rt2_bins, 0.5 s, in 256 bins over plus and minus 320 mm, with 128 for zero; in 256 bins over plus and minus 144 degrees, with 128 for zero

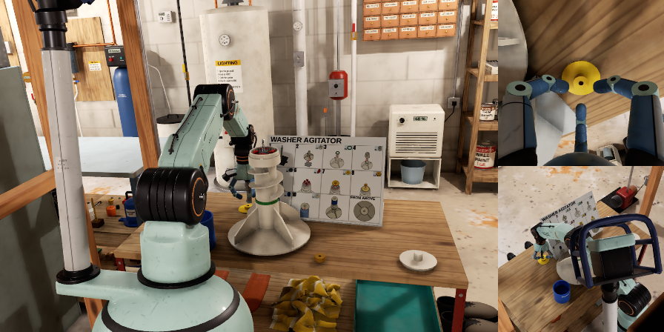R 617 35 761, 0 0 -100, 91 41 0, 40, tips 0 -28 133, 24 14 133, -25 14 133. Base. Camera -771 -386 1409, 90 26 -33, 26 -96 -7

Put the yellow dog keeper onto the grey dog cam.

0 128 128 115 128 128 128 184 128 128 128 128 128 128 128 128 128 128 128 128
